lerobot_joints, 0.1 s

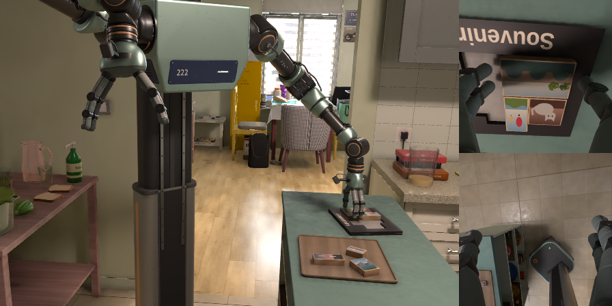R joints -1 114 135 -93 65 4, 418 -373 473, 31 -12 -94, -67 -73 -13, 126, tips 0 -75 146, 12 74 147, -12 74 147. L joints -32 56 74 66 -50 -47, 213 601 36, -1 0 -100, -87 49 1, 102, tips 0 61 145, 12 -59 147, -12 -58 147. Torso joints 921. Base. Camera 1240 -736 619, -78 58 -23, 59 80 3
{"right_j1.pos": -0.9, "right_j2.pos": 114.0, "right_j3.pos": 135.3, "right_j4.pos": -92.6, "right_j5.pos": 65.1, "right_j6.pos": 3.8, "right_grip.pos": 100, "right_thumb_x.pos": 0.0, "right_thumb_y.pos": -74.9, "right_thumb_z.pos": 145.6, "right_index_x.pos": 11.5, "right_index_y.pos": 73.6, "right_index_z.pos": 146.7, "right_middle_x.pos": -11.5, "right_middle_y.pos": 73.6, "right_middle_z.pos": 146.7, "left_j1.pos": -32.3, "left_j2.pos": 56.0, "left_j3.pos": 73.7, "left_j4.pos": 66.4, "left_j5.pos": -50.1, "left_j6.pos": -47.0, "left_grip.pos": 81, "left_thumb_x.pos": 0.0, "left_thumb_y.pos": 60.8, "left_thumb_z.pos": 145.3, "left_index_x.pos": 11.5, "left_index_y.pos": -58.6, "left_index_z.pos": 146.5, "left_middle_x.pos": -11.5, "left_middle_y.pos": -58.1, "left_middle_z.pos": 146.8, "t1.pos": 920.6, "forward.pos": 0.0, "left.pos": 0.0, "turn_left.pos": 0.0}

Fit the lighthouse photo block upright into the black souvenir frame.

{"right_j1.pos": -0.9, "right_j2.pos": 114.0, "right_j3.pos": 135.3, "right_j4.pos": -92.6, "right_j5.pos": 65.1, "right_j6.pos": 3.8, "right_grip.pos": 100, "right_thumb_x.pos": 0.0, "right_thumb_y.pos": -74.9, "right_thumb_z.pos": 145.6, "right_index_x.pos": 11.5, "right_index_y.pos": 73.6, "right_index_z.pos": 146.8, "right_middle_x.pos": -11.5, "right_middle_y.pos": 73.6, "right_middle_z.pos": 146.8, "left_j1.pos": -36.6, "left_j2.pos": 60.4, "left_j3.pos": 77.5, "left_j4.pos": 69.6, "left_j5.pos": -48.4, "left_j6.pos": -43.8, "left_grip.pos": 80, "left_thumb_x.pos": 0.0, "left_thumb_y.pos": 59.8, "left_thumb_z.pos": 145.3, "left_index_x.pos": 11.5, "left_index_y.pos": -59.2, "left_index_z.pos": 146.4, "left_middle_x.pos": -11.5, "left_middle_y.pos": -58.5, "left_middle_z.pos": 146.8, "t1.pos": 920.5, "forward.pos": -0.2, "left.pos": 0.1, "turn_left.pos": 0.0}
